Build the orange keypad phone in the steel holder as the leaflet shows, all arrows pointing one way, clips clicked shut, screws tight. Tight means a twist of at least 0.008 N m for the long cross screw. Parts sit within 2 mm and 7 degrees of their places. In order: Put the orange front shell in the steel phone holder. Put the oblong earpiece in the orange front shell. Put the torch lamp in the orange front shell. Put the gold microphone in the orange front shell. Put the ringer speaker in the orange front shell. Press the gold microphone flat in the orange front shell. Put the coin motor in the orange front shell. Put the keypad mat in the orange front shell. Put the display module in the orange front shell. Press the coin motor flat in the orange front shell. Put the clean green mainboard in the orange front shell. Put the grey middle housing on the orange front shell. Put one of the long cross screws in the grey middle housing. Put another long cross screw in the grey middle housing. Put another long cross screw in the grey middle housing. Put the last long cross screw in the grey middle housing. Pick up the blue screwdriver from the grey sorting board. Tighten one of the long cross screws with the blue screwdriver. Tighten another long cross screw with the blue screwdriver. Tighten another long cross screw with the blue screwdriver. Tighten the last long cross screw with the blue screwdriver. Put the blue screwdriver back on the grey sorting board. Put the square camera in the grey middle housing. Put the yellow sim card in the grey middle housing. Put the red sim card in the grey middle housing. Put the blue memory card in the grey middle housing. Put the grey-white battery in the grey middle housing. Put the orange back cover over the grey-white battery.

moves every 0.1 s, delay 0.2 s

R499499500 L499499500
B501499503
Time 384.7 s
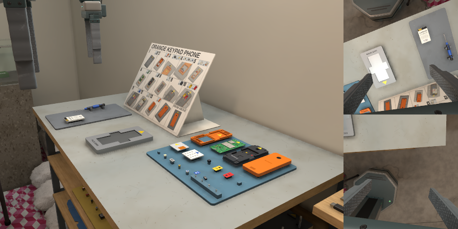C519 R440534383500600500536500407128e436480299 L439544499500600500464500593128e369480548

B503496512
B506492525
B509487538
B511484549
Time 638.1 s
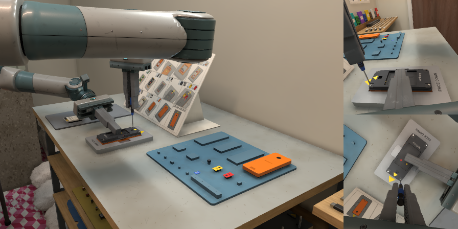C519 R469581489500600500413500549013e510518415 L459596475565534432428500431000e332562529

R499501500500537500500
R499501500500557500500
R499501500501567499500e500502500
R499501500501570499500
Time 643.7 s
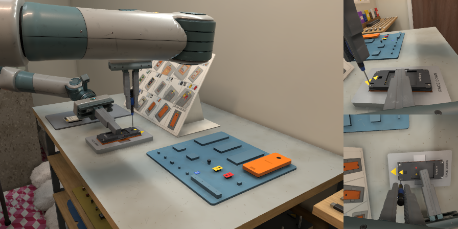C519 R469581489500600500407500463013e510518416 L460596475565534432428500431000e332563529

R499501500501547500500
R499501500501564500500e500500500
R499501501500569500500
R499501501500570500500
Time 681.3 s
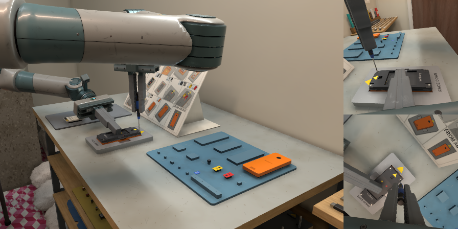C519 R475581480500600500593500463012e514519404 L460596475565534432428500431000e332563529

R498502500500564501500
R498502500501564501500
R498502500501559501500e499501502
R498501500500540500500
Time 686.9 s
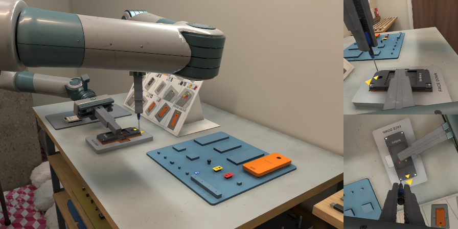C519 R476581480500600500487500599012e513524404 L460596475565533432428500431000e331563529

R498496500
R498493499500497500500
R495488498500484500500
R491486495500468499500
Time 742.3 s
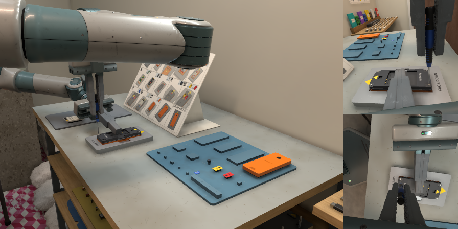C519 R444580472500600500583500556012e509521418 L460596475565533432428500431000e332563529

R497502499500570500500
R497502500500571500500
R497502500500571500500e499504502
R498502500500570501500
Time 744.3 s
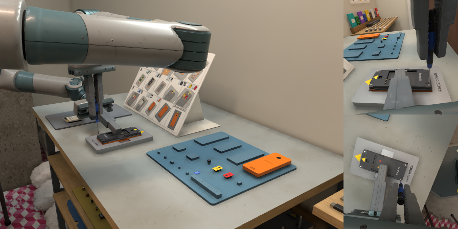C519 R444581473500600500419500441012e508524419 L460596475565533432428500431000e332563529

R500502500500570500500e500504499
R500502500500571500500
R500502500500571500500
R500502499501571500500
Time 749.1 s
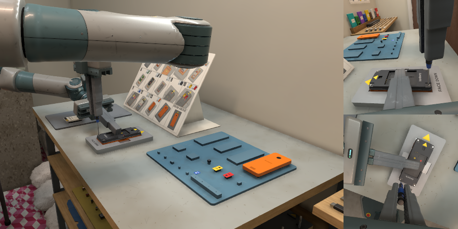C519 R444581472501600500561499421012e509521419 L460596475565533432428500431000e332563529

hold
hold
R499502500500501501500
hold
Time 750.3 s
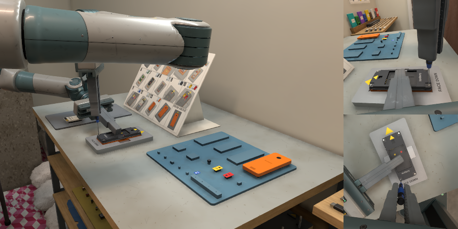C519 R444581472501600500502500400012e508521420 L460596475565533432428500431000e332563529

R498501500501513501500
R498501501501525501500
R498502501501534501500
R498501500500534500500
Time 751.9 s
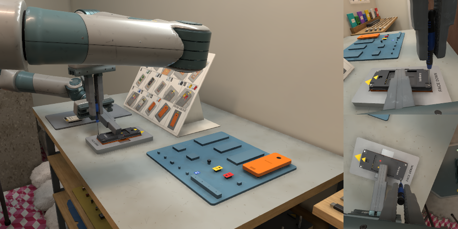C519 R444581473500600500420500440012e508522420 L460596475565533432428500431000e332563529

R498501499501536500500
R499501499500536500500
R500501498500536500500
R500501498500537500500
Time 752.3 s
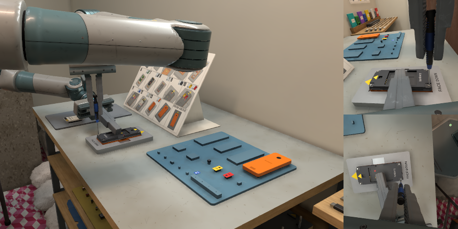C519 R444581473500600500402501479012e508523420 L460596475565534432428500431000e332563530

R500501499500537500500
R500501500500537500500
R500501500500536500500
R499501500500536500500e499500501
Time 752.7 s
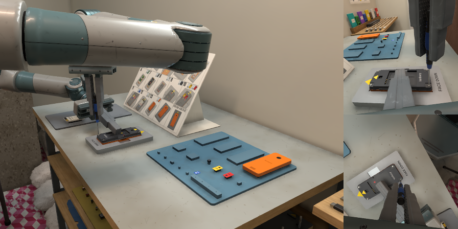C519 R444581473500600500403500523012e508524419 L460596475565533432428500431000e332563530

R498501500500536500500
R498501499500535500500
R498501499500529500500
R498501498501521500500
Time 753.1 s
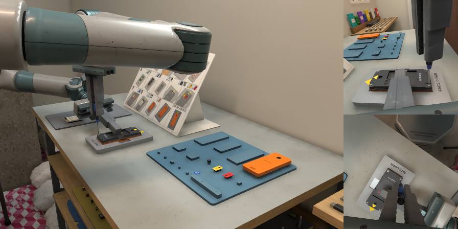C519 R444581473500600500418500557012e508524419 L460596475565534432428500431000e332563529

R499501498500515500500
R499501498500513500500
R499501498500512500500
R499501498500512500500
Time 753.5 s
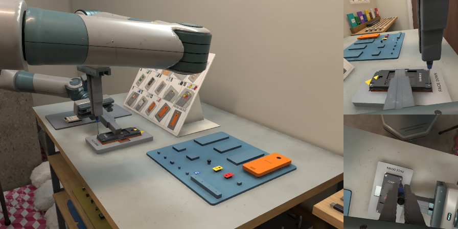C519 R444581473500600500439500579012e508524419 L460596475565533432428500431000e332563529

R499501498500512500500
R499501499499512500500
R499501499499512500500
R500501499499513500500
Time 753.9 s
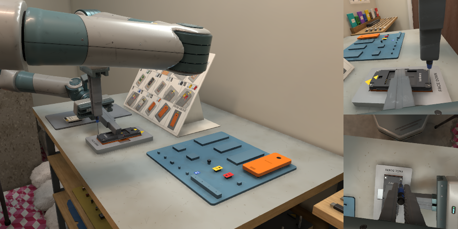C519 R444581472500600501451499587012e509524418 L460596475565533432428500431000e332563529

R500501499500513500500
R500501499500514500500
R500501500500520500500
R499501500500526499500e499498503
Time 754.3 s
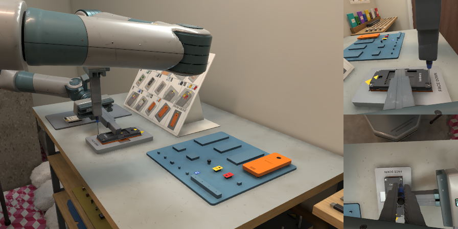C519 R444581472500600500464500593012e509525418 L459596475565533432428500431000e332563529

R499501500500526499500
R499501500500520499500
R499501500500515500500
R498501500500513500500
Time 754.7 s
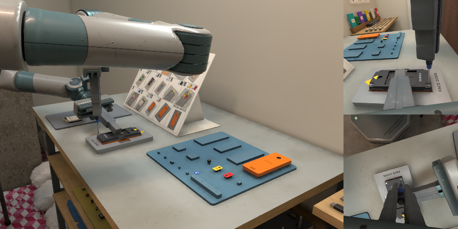C519 R444581472500600500488500599012e509524418 L460596475565533432428500431000e332563529

R498500500500512500500
R498500499500513499500
R498500499501520500500
R498500498501526500500
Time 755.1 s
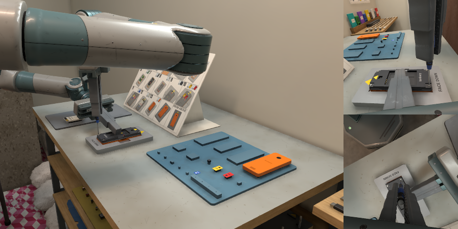C519 R444581472500600500505500600012e508524419 L460596475565533432428500431000e332563529

R498500498500522500500
hold
R499499500500493500500
hold
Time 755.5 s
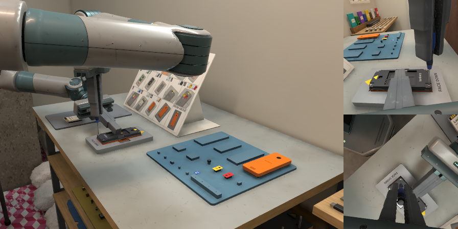C519 R444581472500600500531500595013e508525419 L460596475565533432428500431000e332563529

R500499500500493500500
hold
R499499499
hold
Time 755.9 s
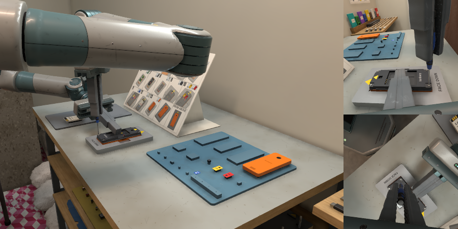C519 R444581472500600500524500597013e509525418 L460596475565533432428500431000e332563529

R499498499
R499495499
R499491500
R498485500
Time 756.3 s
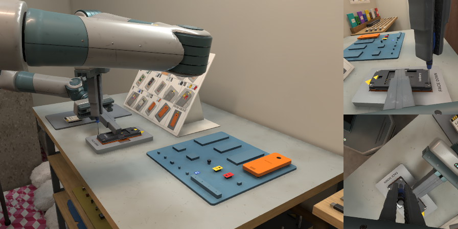C519 R444581472500600500524500597013e509525418 L460596475565533432428500431000e332563529

R498484500 L498495501
L496487502
L492476507499499499500
L486467513497497497500
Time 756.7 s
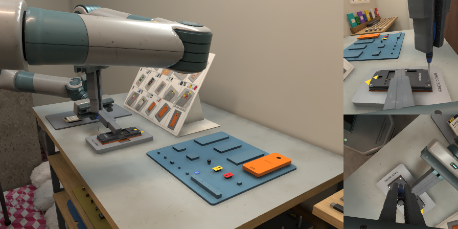C519 R444577472500600500524500597013e509522419 L459596475565534432428500431000e331562530

R500494502500498500500 L479462523495495494500
R501485508500495500500 L472459533493493491500
R504479517500486500500 L467462541491491489510
R507480526500474499500 L464469547490490489500
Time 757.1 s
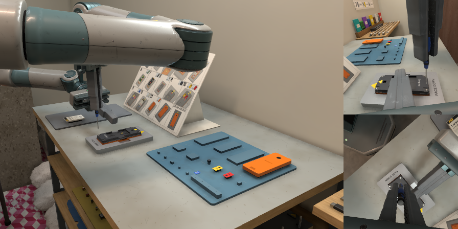C519 R445576473500600500523500597013e508521420 L455585481569528434431501428000e321560533

R509485531500463499500e494483515 L464476548491491489519e449522490
R510488535500458499500e494478516 L466481547491492490500e456521488
R510490536501456500500e493482516 L470485540493494492509
R507491537501456500500e489490522 L476489531495496495500
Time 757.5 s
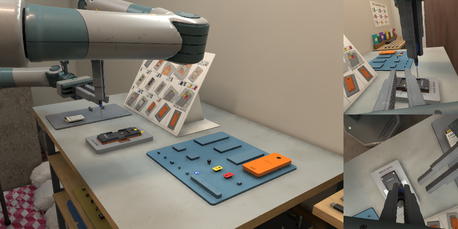C519 R447569482500600499490501600012e507515425 L443574497579513440440501420019e303566531

R499492536501455500500 L483492521498498497500
R490494534501455499500
R483496530501461499500
R478497524501472499500
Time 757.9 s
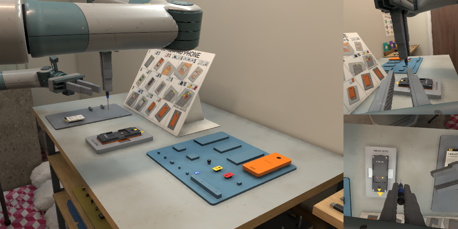C519 R449567493500600499446500584012e504513430 L435571507582505443443500418028e296569529

R481498516500484500500
R488499508
hold
L500499499
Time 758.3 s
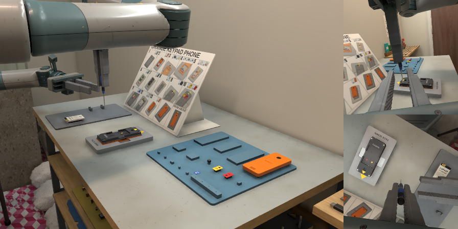C519 R442566503501600500418501557012e497512441 L434571508582504444443500418028e295569529

hold
hold
hold
hold
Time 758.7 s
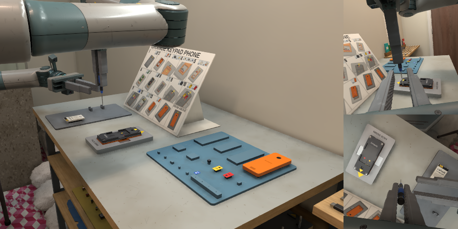C519 R442566504500600500418501557012e497512441 L434571508582504444443500418028e295569529

L500500498
R500499498
hold
L500499499
R500499499
hold
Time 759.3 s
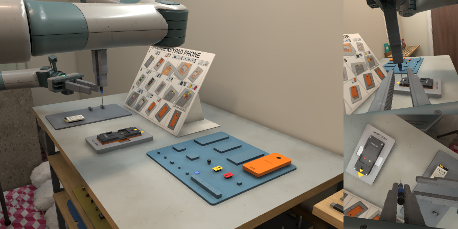C519 R442566503501600500418501557012e497512441 L434571508582504444443500418028e295569529

L501499498
L505499495
L511500491
L515500488
L517500487
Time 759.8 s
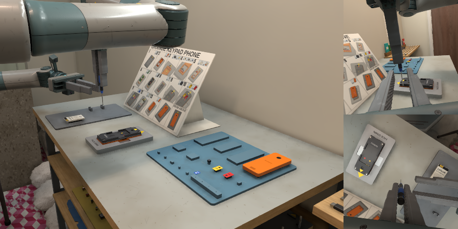C519 R442566503501600500418501557012e497512441 L436571507582504444443500418028e297569529

L516499488
L513499490
L508499493
hold
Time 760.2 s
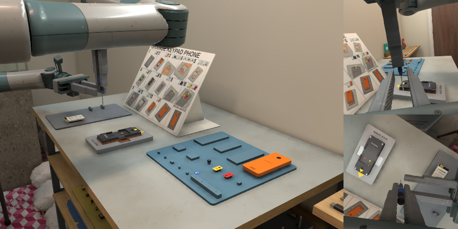C519 R442566503500600500418501557012e497512441 L441571503582504443443500418028e301570529

hold
hold
L499499499500499500472
hold
L499499499500500500500
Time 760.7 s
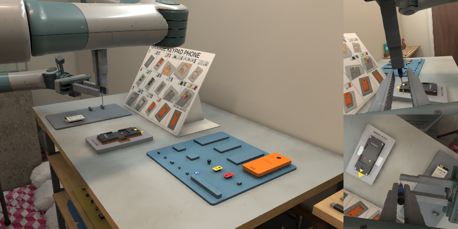C519 R442566503500600500418501557012e497512441 L443571502582504444443500418028e303570529

hold
hold
L500499499
hold
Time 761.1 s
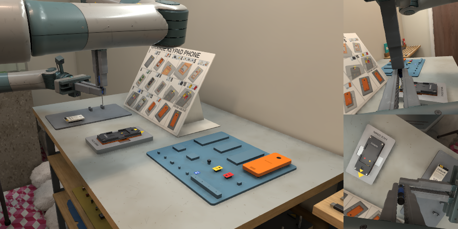C519 R442566503500600500418501557012e497512441 L443571502583504444444500417009e303570529

hold
R499499499501499500518
R500497499
R500490499
R499479499500500500500e498480502
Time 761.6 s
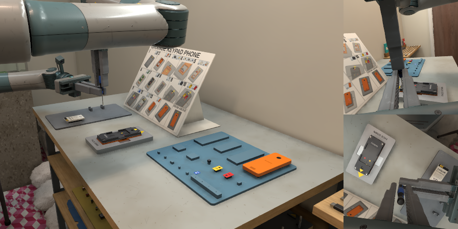C519 R442566503500600500417500556030e497512441 L443571502583504444444500417009e303570529

R499466499e498465500
R499457499 L499499499
R499454499e496462499
R499456499e495463499
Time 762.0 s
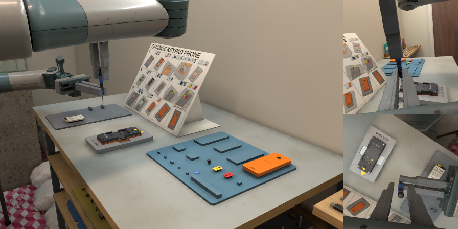C519 R442556503501600500417500556030e497503440 L443571502583504444444500417009e303570529

R499470499e496470498
R499484499
hold
hold
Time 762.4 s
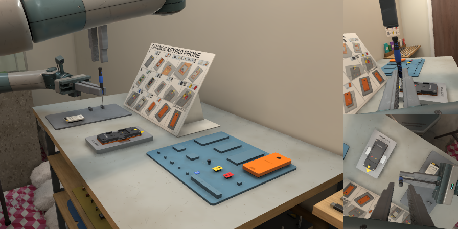C519 R442545503501600500417500556030e496492440 L443571502583504444444500417009e303570529

hold
R508503492 L494500508502500503500
R517508485500499500500 L489501515505501508500
R529513476500496500500 L486503518511503515500
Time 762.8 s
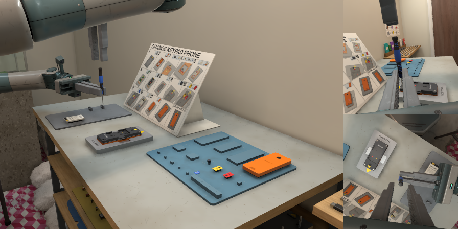C519 R442545503500600500417500556030e496492439 L443571503582505444444500417009e303570529

R536517470500491500500 L488505514516505521500
R543519465500486500500 L489507512519506525500e513421533
R546521462500483500497 L490507511521506526500
R548522460500481500500 L489507511521506527500
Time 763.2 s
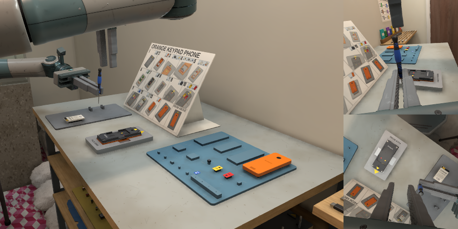C519 R454550494500600500413500548030e504497427 L438573509576531443440500420009e302550539

R548522460500480500500 L489507511522506526500
R548522460499479500500 L488506512522505526500
R548522460499479499496e515515444 L487506513523505525500
R548522460499480499500e511512446 L487504514523505525500
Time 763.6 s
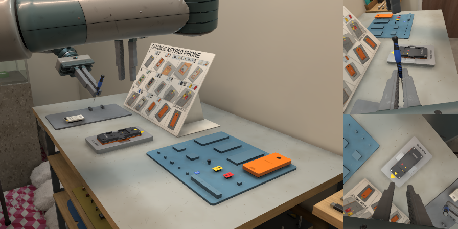C519 R471558480500600501403500526027e513504407 L435576513557566450434500425009e311524545

R548521460500480499500 L487504514524506524500
R547521461500480500500 L487503514524506524500e547448489
R547522461500480500497 L487502515524506524500e550449484
R547522461500480499500 L486501515525505523500e551455481
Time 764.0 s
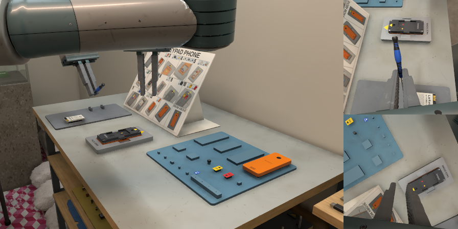C519 R489567467500600500400500502023e516509387 L431578518531590470429500429009e325505544

R547522460500479499500 L487500516524507521500e548463479
R548521461500479499500 L488499514520518515500
R547522461500479500497 L490498512513531508500
R546523462500480499500 L491499510506542503500
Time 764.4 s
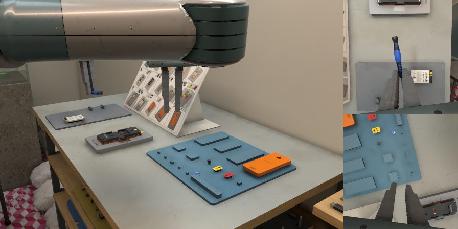C519 R506575453500600501403500477020e516512368 L427578523505600495422501437009e341490537

R544525463500481499500 L492499509502548501500
R538528468499484499500 L492499509501551500500e498509503
R531532474500488499500 L493499508501551500500e496507503
R519531484500492499500 L494499509501551500500e496507503
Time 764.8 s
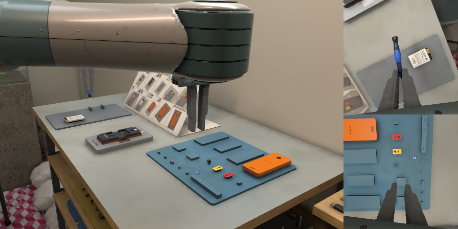C519 R522584440500600500411500455017e514515355 L424578527501600499401501487009e341492538

R510528491 L494499508500551500500e496509503
R502517497 L493499509500551500500e496509503
L493500508500551500500e495509503
R498500500 L493500509500552500500e495509503
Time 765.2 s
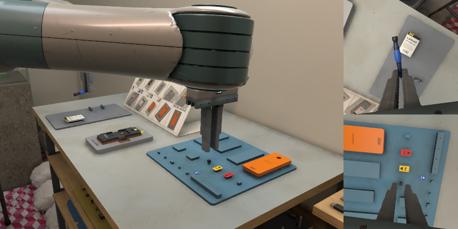C519 R528594436500600500414500449017e513516352 L422578530501600499412501548009e338494539

L493500508501552500500e495509503
L493500509501552500500e495509503
L493501508501551500500e497507502
R499499500 L493502508500551500500e496507502
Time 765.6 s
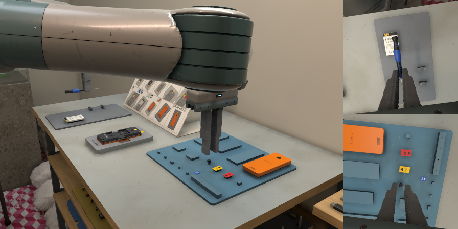C519 R527595436501600500414501449017e513516352 L421578533500600500450501587009e337496540

L493502509500551500500
L494502509500551500500
L494502508501552499500
L494503507501552499500e496507502
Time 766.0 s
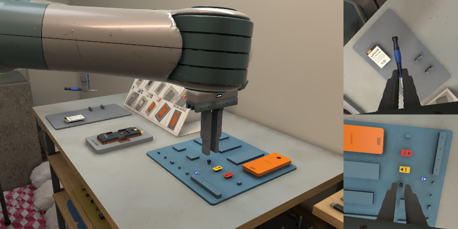C519 R528595436501600500414501449017e513517352 L419579536500600499510501599009e334499541

L493504507501552500500e495507502
L494504508501551500500e498505501
L494504508500551500500
L494505507500551500500
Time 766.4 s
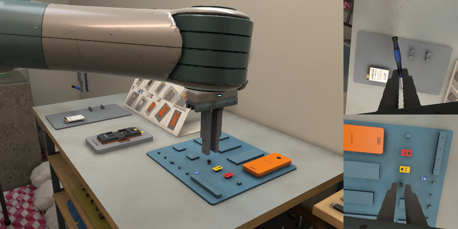C519 R527595436501600500414501449017e513516352 L417581539500600500573500569009e332502542

L494505507500552500500
L495506506501552499500e499507501
L495506506501552499500
L495507505501551499500
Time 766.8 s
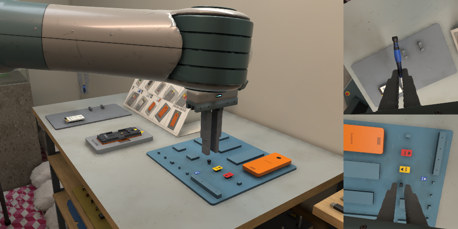C519 R527595436501600500414501449017e513517352 L415583542500600500599500513009e330505543

L495507505500551500500
L495509505500551500500e499510501
L495511505500550500500e500509500
Re501499504 L495519506501543499500e500513501
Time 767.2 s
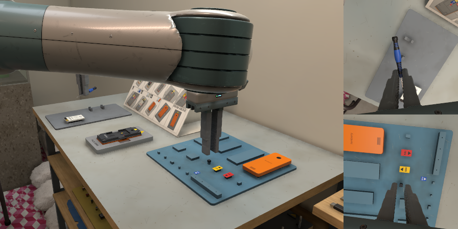C519 R527595436501600500414501449017e513517352 L414586543501600500588499453009e329508543

L495525506501534499500e500517501
L496519505500521499500
L497511502500510500500
hold
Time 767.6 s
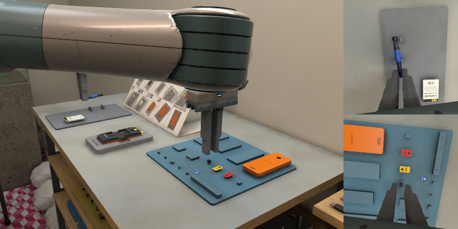C519 R528595436501600500414501449017e513516352 L413593546501600500559499419009e328512543

hold
hold
hold
hold
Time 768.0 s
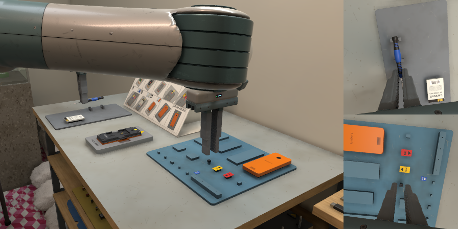C519 R527595436501600500414501449017e513516352 L413594546501600500557499418009e328512543

hold
R498498500 L498498500
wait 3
R498499500 L498508500500501500500
L498516501
L498516500
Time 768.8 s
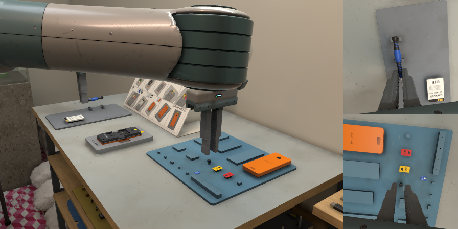C519 R527595436501600500414501449017e513516353 L412594546501600500557499418009e328512543

L499508500
hold
hold
L499502499
